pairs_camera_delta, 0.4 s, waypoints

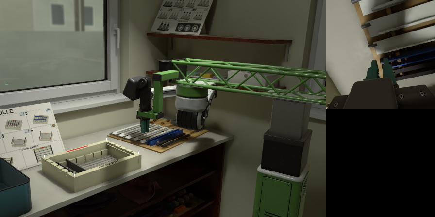R -104 124 1882, -3 97 24, 68 -16 72, 14. Base. Camera 678, 3 -97 -25

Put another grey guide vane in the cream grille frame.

position x=+90 y=-10 z=+127 rotation rx=+0.5 ry=-1.5 rz=-0.4 | base forward=+0 left=+0 turn_left=+0.0
